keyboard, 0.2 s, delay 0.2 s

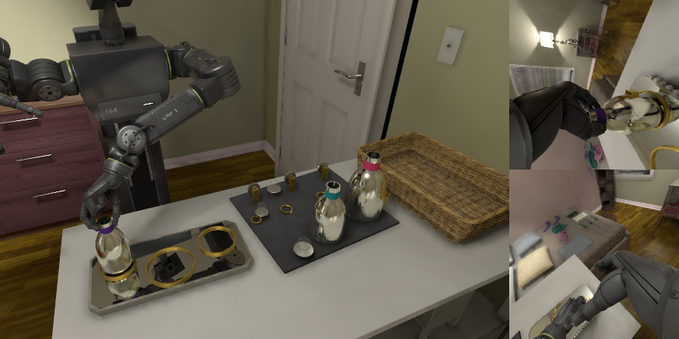R -475 297 605, 77 61 -20, -50 37 -79, 81, tips 13 -10 103, 18 89 104, 3 90 105, -11 90 102, -24 88 86. L -343 521 571, 23 80 -56, 92 -1 38, 23, tips 12 -21 104, 19 -56 105, 5 -57 105, -9 -35 47, -18 -35 43. Base. Camera 673, 0 55 84, 100 0 0

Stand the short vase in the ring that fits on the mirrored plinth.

L> r1 e5 x15
